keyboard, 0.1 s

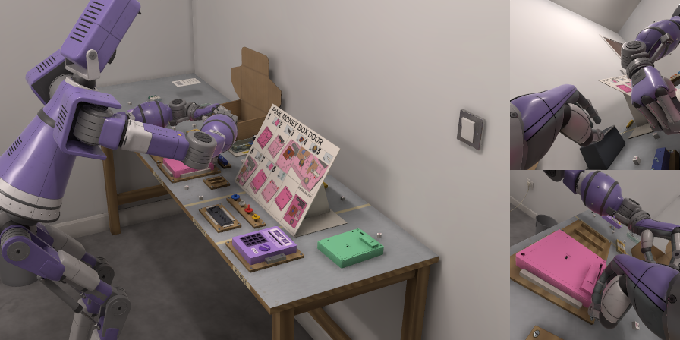R -160 1090 2303, 0 100 0, -42 0 91, 0, tips 17 39 106, 19 53 108, 6 43 71, -10 40 64. L -109 1004 2421, 72 57 -39, -50 82 28, 11, tips 15 -34 125, 21 -60 125, 1 -61 127, -13 -60 122. Base. Camera 1122, 0 44 90, 100 0 0

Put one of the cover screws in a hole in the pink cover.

-
